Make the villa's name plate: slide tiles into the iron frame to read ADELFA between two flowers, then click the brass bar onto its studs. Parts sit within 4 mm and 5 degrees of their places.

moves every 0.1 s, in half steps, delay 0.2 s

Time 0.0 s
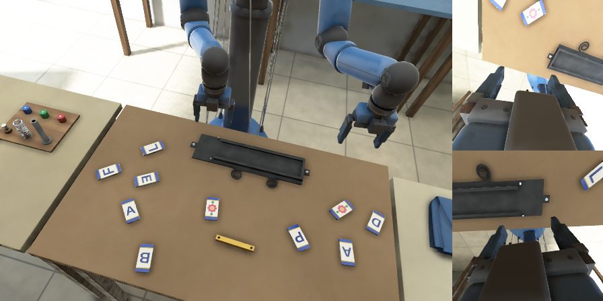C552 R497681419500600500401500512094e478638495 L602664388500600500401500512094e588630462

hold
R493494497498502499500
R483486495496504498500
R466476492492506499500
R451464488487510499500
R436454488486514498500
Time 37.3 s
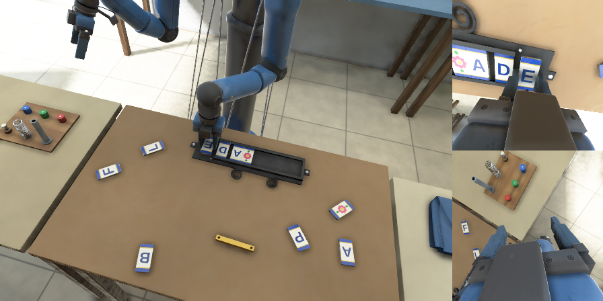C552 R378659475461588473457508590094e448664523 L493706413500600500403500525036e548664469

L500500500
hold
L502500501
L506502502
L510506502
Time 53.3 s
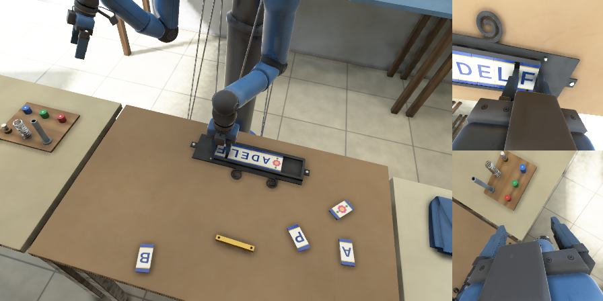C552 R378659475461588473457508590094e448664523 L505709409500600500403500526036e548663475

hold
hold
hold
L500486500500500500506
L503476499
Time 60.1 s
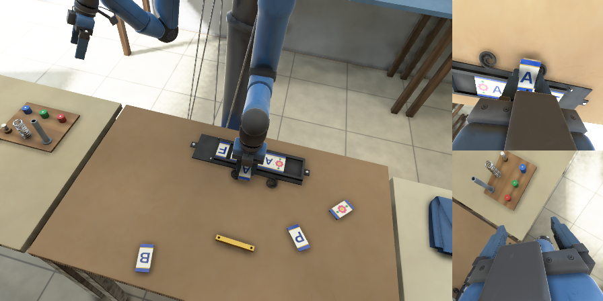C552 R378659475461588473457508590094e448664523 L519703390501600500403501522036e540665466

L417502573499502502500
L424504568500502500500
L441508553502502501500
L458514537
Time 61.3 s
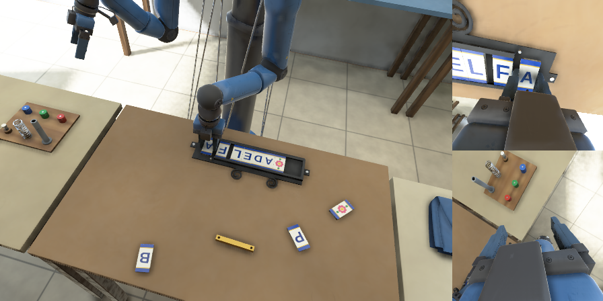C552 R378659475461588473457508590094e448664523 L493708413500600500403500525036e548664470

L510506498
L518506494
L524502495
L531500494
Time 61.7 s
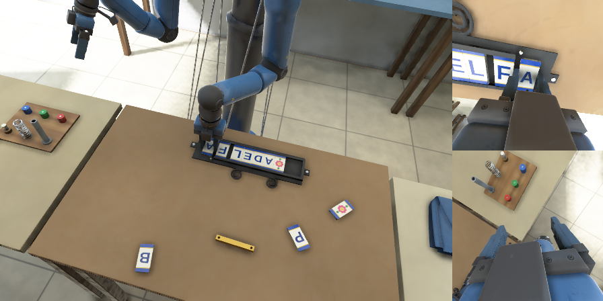C552 R378659475461588473457508590094e448664523 L494708413500600500403500526036e548664470

L534500491
L534500491
L532500492
L522500494
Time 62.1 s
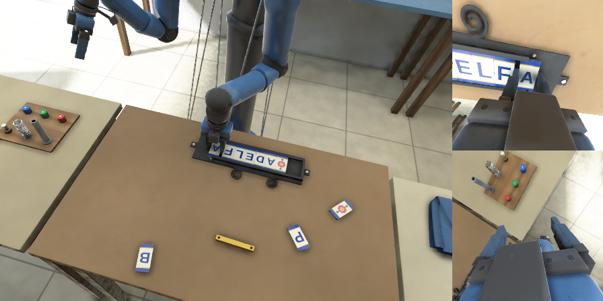C552 R378659475461588473457508590094e448664523 L501709411500600500403500526036e549663474

L512500497500500500510
L507500499500500500508
hold
hold
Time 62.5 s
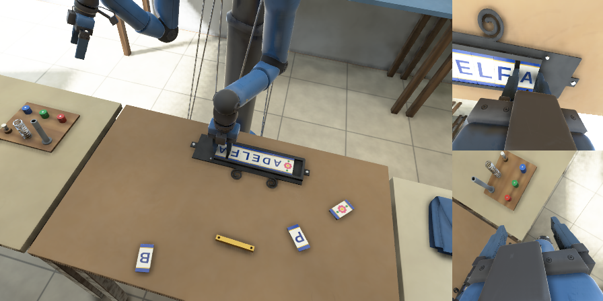C552 R378659475461588473457508590094e448664523 L506709410499600500403499526036e549662476

hold
hold
hold
hold
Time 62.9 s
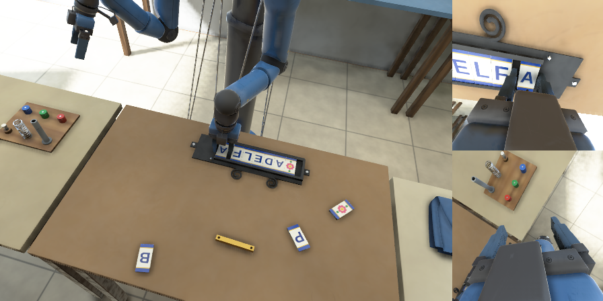C552 R378659475461588473457508590094e448664523 L506709410500600500403500526044e549662476

L500486500500500500506
L503476499
L517476490500504500500
L535480480500508500500
L557486468500512500500
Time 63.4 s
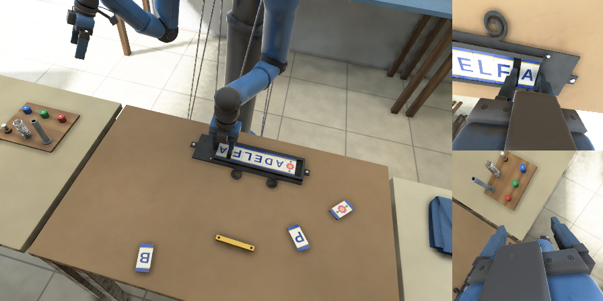C552 R378659475461588473457508590094e448664523 L507706410500600500403500526048e549663476

L575494456500518500500
L589498449500522500500
L597500445499522497500
L600500444499524497500
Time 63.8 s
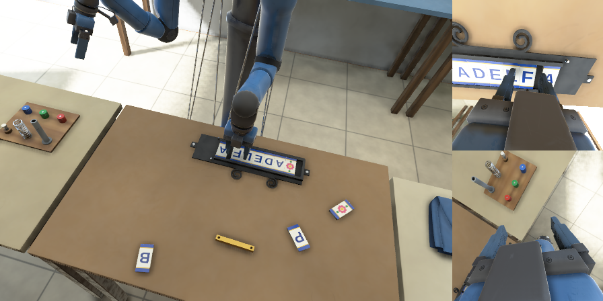C552 R378659475461588473457508590094e448664523 L520703402499600500407499537050e544663477

L600500444499524497500
L600500444499524497500
L600500443501524498500
L600500443501524498500
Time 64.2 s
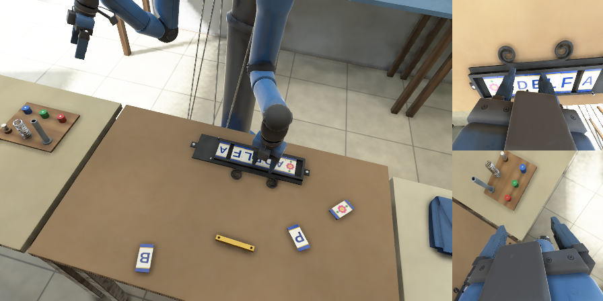C552 R378659475461588473457509590094e448664523 L542703390499600500415499553050e537664469

L600500443498524499500
L600500444498524499500
L600500444499524497500
L598500442499522497500
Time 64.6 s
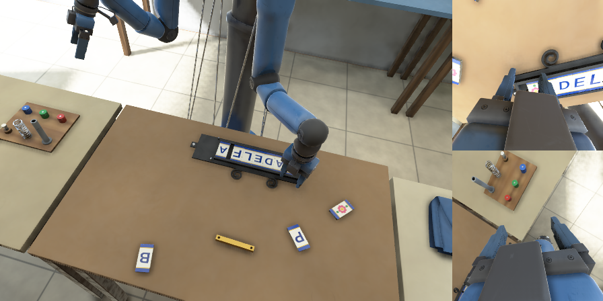C552 R378659475461588473457508590094e448664523 L563703378499600500426499567050e539665453

L598500444501522498500
L592500446501522498500
L584500451498520499500
L568498462498516499500
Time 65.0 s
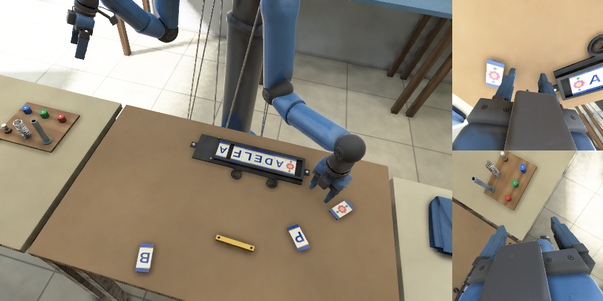C552 R378659475461588473457509590094e448664523 L585703366499600501438499579050e548662437

L549498471499512497500
L529498482499508497500
L514498493
L505500498
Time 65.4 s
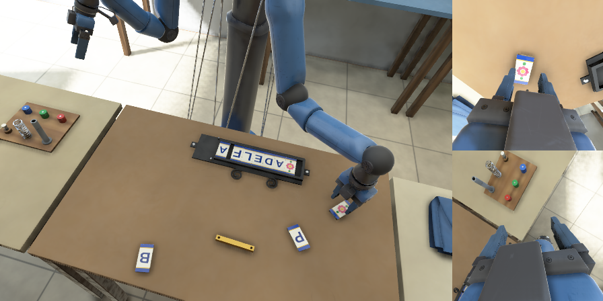C552 R378659475461588473457508590094e448664523 L598703358500600500448500585050e557657426

L501500498500500500500
hold
hold
L501512498
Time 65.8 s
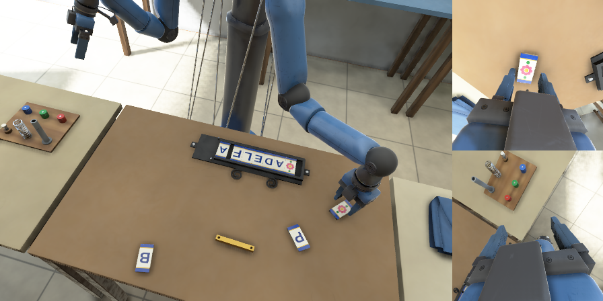C552 R378659475461588473457508590094e448664523 L600703357500600500449500586050e558656425

L502526496
L500530496
L499526497
L500516500
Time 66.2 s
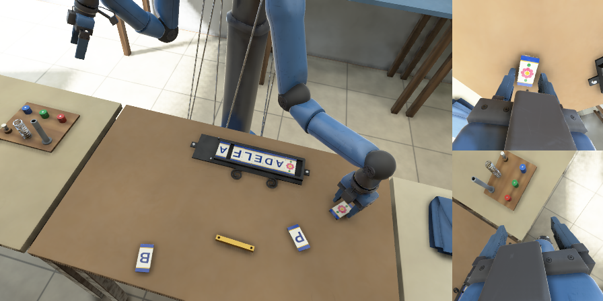C552 R378659475461588473457508590094e448664523 L600707357500600500448500586050e558656425

L500508500500500500476
hold
hold
hold
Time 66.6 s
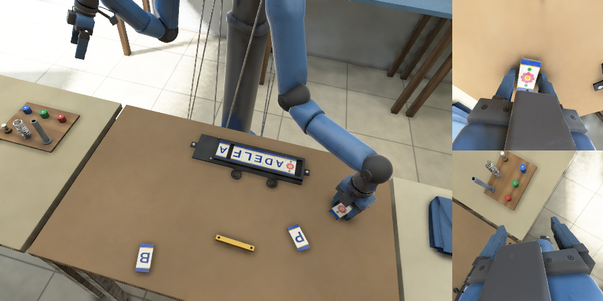C552 R378659475461588473457508590094e448664523 L600710356500600500448500586046e558656424

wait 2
L502496501
L502484501
L497472503
L483470510500496500500
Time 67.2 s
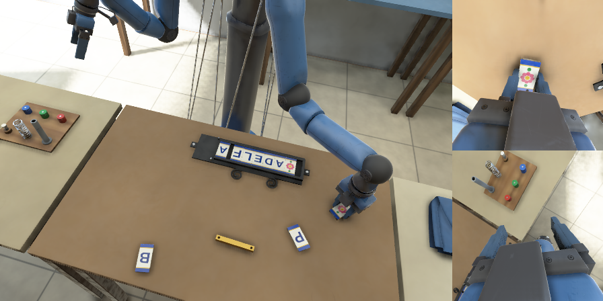C552 R378659475461588473457508590094e448664523 L600710356500600500448500586036e558656425

L464476519500492500500
L440484533500488500500
L421490543500484500500
L407496550500482500500
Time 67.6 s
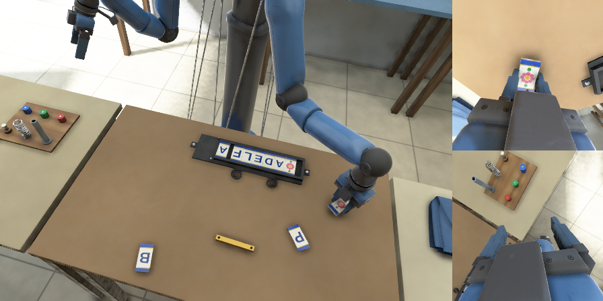C552 R378659475461588473457508590094e448664523 L594704359500600500445500583036e554659430

L399500553502480501500
L398500557501478503500
L400500556501478503500
L399500555502480501500
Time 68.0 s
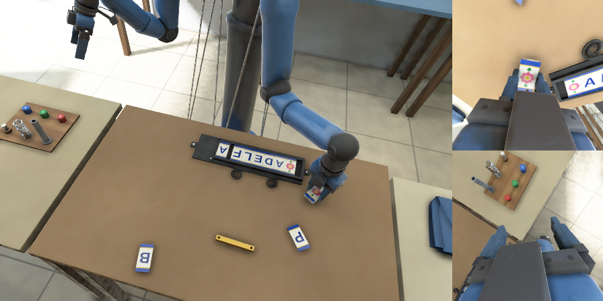C552 R378659475461588473457508590094e448664523 L576703369501600500435501576036e545663440

L399500555500480500500
L399500555499478502500
L397502554501478503500
L397502554501480503500
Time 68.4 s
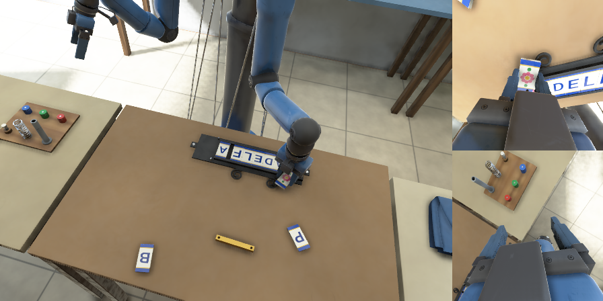C552 R378659475461588473457508590094e448664523 L551703383501600500422501563036e537665461

L399500555499480502500
L399500555499478502500
L397502554501478503500
L397502554502478501500
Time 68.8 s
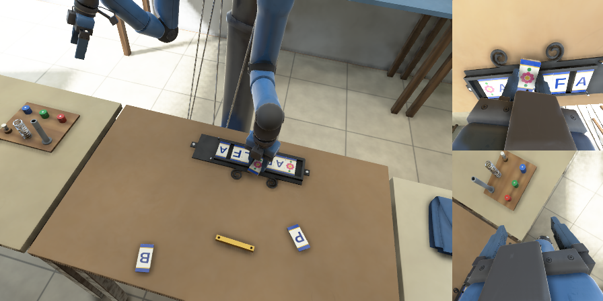C552 R378659475461588473457508590094e448664523 L532703393501600500414501552036e538664470

L399500553502480501500
L405500551501480503500
L411502547501482503500
L431508536501486503500
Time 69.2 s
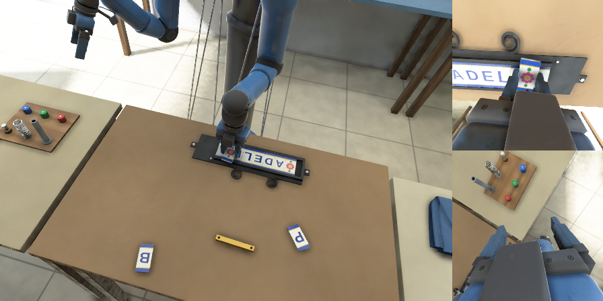C552 R378659475461588473457508590094e448664523 L510703405501600500407501537036e545663474

L450516525501490503500
L473522512
L490522502500498500500
L500514500
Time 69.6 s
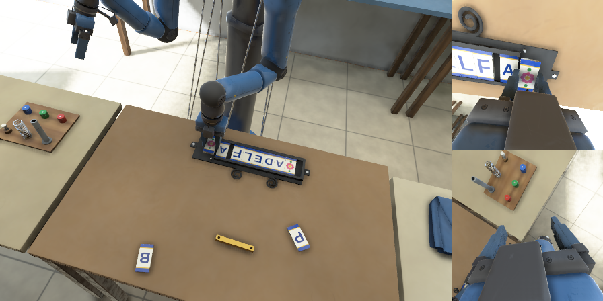C552 R378659475461588473457508590094e448664523 L494705413500600500404500526036e548664470

hold
hold
hold
L503502497
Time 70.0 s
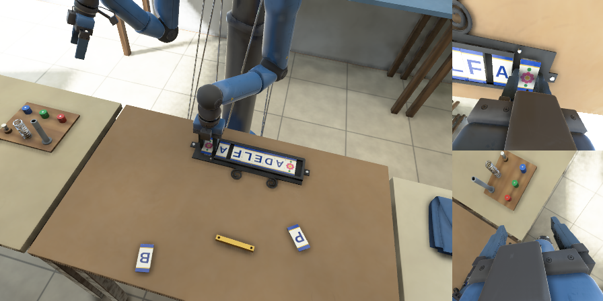C552 R378659475461588473457508590094e448664523 L493708414500600500403500525036e548664470

L509506495
L516506494
L520502493
L524500495
L526500496
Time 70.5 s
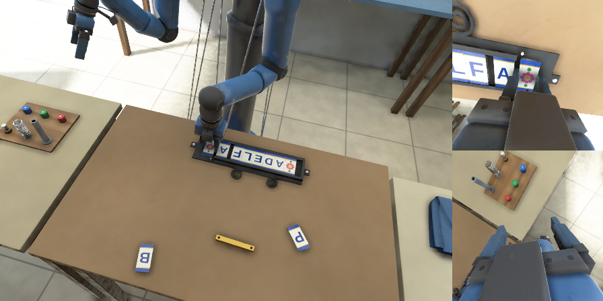C552 R378659475461588473457508590094e448664523 L496709412500600500403500525036e549663471

L522498494
L518500494
L510500496
L507500499500502500510
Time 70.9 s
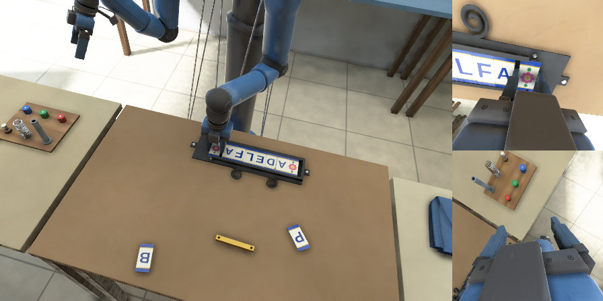C552 R378659475461588473457508590094e448664523 L501709411500600500403500525036e549663474

L503500499500502500508
hold
hold
L500498500
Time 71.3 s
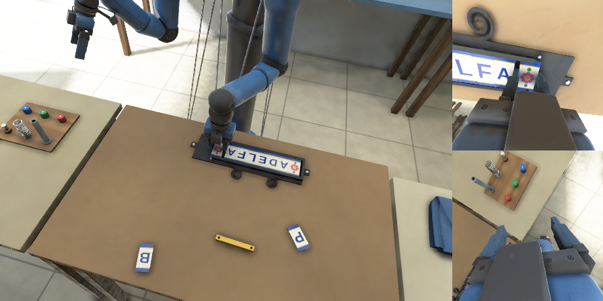C552 R378659475461588473457508590094e448664523 L502709411500600500404500526036e549663474

L500488500
L497480501
L475482507
L451488514
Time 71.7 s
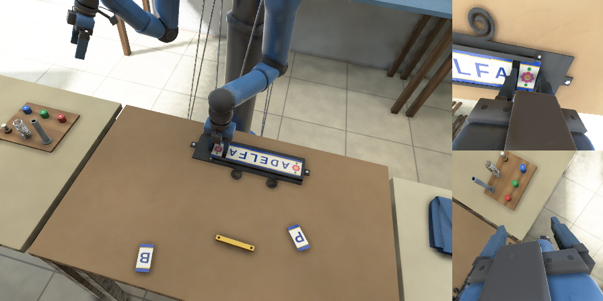C552 R378659475461588473457508590094e448664523 L502707411500600500404500526044e549663474

L438496517
L441502516
L459506511
L481510505
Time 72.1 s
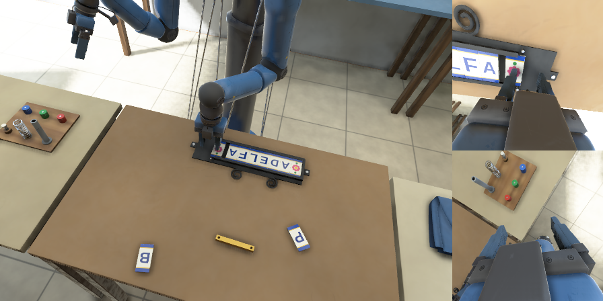C552 R378659475461588473457508590094e448664523 L493705413500600500404500526044e548664469

L496512500
L504510500
L514506497
L521502496
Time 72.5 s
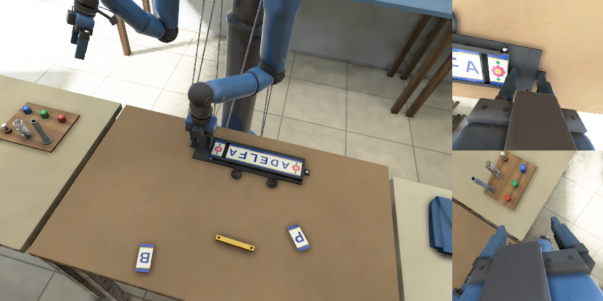C552 R378659475461588473457508590094e448664523 L487708415500600500404500526044e546664467

L522502494
L522502494
L518500494
L510500496
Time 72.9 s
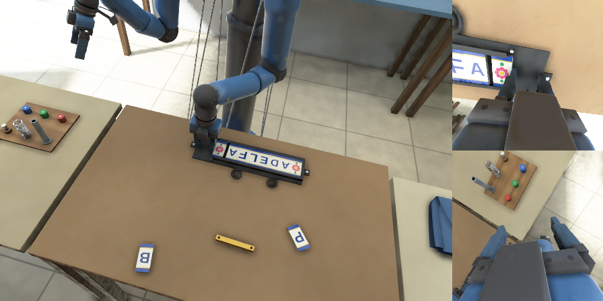C552 R378659475461588473457508590094e448664523 L491709414500600500404500526044e548664469

L505500498
hold
hold
hold
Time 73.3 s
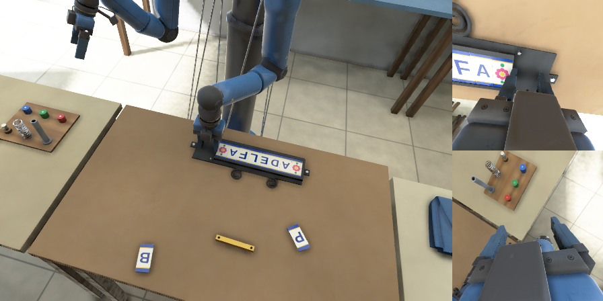C552 R378659475461588473457508590094e448664523 L493709413500600500404500526044e548664470

L502484501
L503470497500498500487
L506466481500490500500
L509474458500478500500
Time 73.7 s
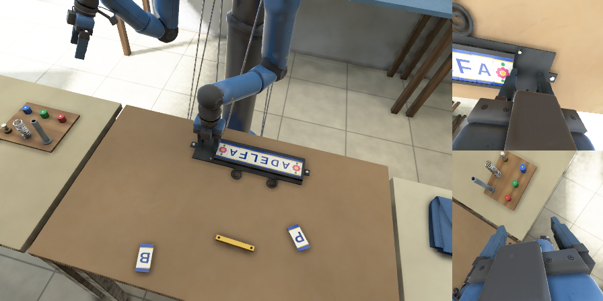C552 R378659475461588473457508590094e448665523 L494706413500600500403500526044e548664470

L514484430500464500500
L519492408500454500500
L523496395501446498500
L526498387501440498500
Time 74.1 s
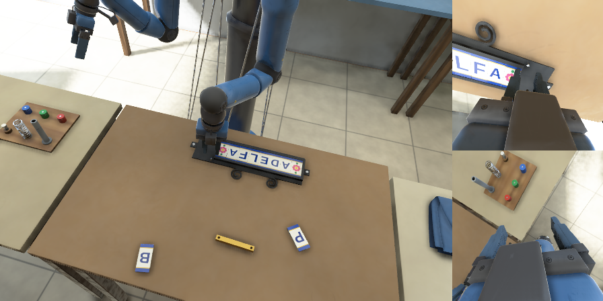C552 R378659475461588473457509590094e448664523 L497701399499600500400499501031e540665463

L528500384498440499500
L528500384498440499500
L526500383498438499500
L526500383498438499500
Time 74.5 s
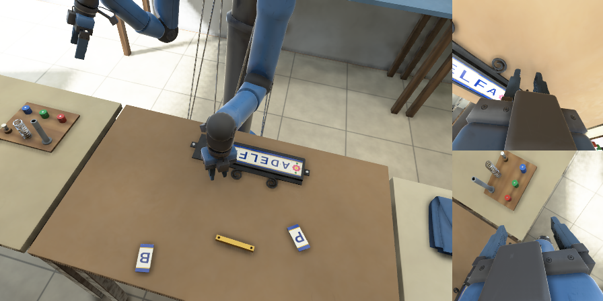C552 R378659475461588473457508590094e448664523 L503701374500600501410500457031e532664445

L526500383498440499500
L525498385498440499500
L523498388498444499500
L521500398498448499500
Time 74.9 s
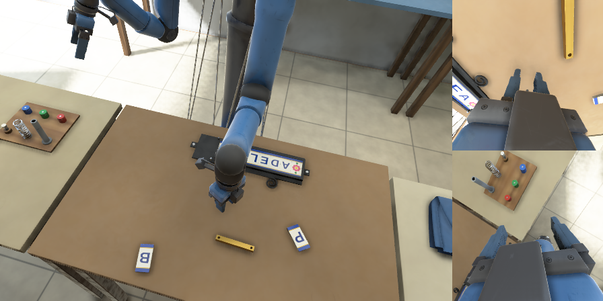C552 R378659475461588473457508590094e448664523 L508702351500600501434500425031e529660429

L516500420498458499500
L512498442498470499500
L506498466500482500500
L503498484499490502500
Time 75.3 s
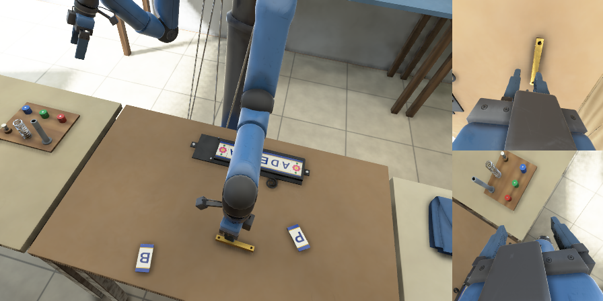C552 R378659475461588473457508590094e448664523 L513702332500600501464501407031e528651411

L500500494
hold
hold
hold
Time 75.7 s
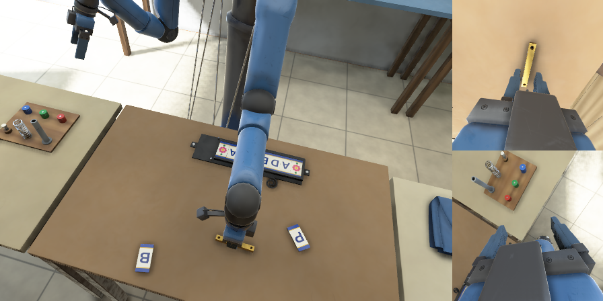C552 R378659475461588473457508590094e448664523 L513701328499600500471500404031e528648406

L499512502
L497524501499498497500
L497528501
L500524500500498500500
L500518500
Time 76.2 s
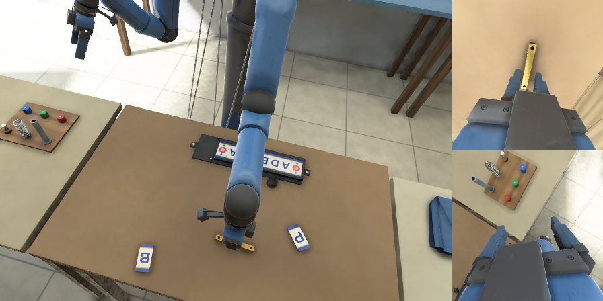C552 R378659475461588473457508590094e448664523 L513705328500600500471500404031e528648407

L500508500500500500476
hold
hold
hold
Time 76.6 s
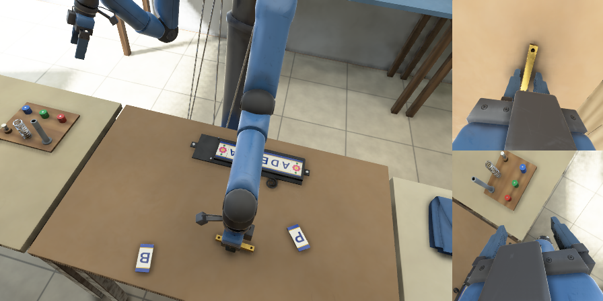C552 R378659475461588473457508590094e448664523 L513708328500600500472500404031e528648406

hold
hold
L500496500
L500484500
L498468504500502500500
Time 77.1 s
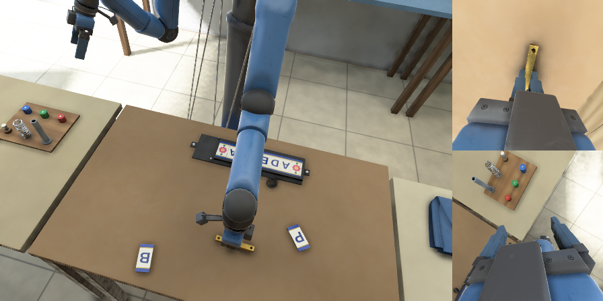C552 R378659475461588473457508590094e448665523 L513708328500600500472500404013e528648407

L498464521500510500500
L495470543500522500500
L489482571500536500500
L485490591500548500500
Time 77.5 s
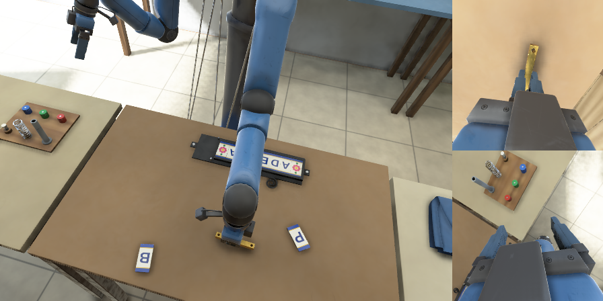C552 R378659475461588473457508590094e448664523 L513703330500600500469500405013e528649408

L483496608502556501500
L481498616502560501500
L481500618500562500500
L481500618501564498500
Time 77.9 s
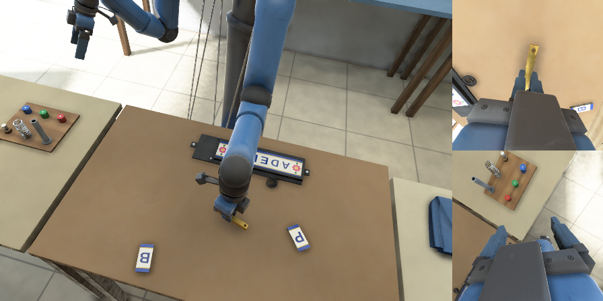C552 R378659475461588473457508590094e448664523 L509700348500600499439500421013e529658425

L481500618503564499500
L481500618502562501500
L481502618502562501500
L481502618502562501500
